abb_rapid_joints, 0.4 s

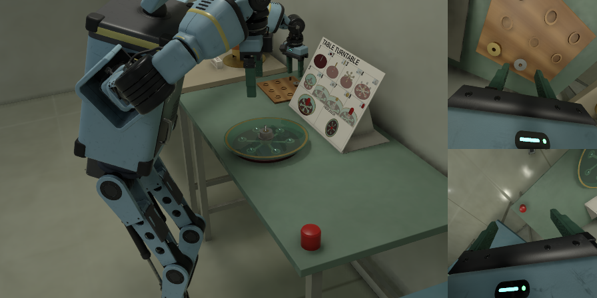R joints 145 57 -93 103 -63 113 -129, 397 -318 463, 0 0 -100, 0 100 0, 110. L joints 104 73 -115 58 -75 67 -152, 421 675 74, 0 -1 -100, -73 69 -1, 53. Torso joints 475. Base. Camera 575 -1496 976, -19 84 -50, 98 18 -7
T_ROB_R: MoveAbsJ [145.0,57.4,-93.3,103.1,-62.5,112.5,-129.3], vmax, fine, tool0;
T_ROB_R: g_MoveTo 110.0;
T_ROB_L: MoveAbsJ [104.4,73.2,-114.8,58.1,-74.6,66.9,-151.5], vmax, fine, tool0;
T_ROB_L: g_MoveTo 53.3;
Set_torso [475.4];
Set_base [0.0,0.0,0.0];

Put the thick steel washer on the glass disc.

T_ROB_R: MoveAbsJ [145.0,57.4,-93.3,103.0,-62.5,112.5,-129.4], vmax, fine, tool0;
T_ROB_L: MoveAbsJ [101.7,70.5,-114.5,54.3,-72.7,65.3,-152.5], vmax, fine, tool0;
Set_base [0.0,-0.1,0.0];
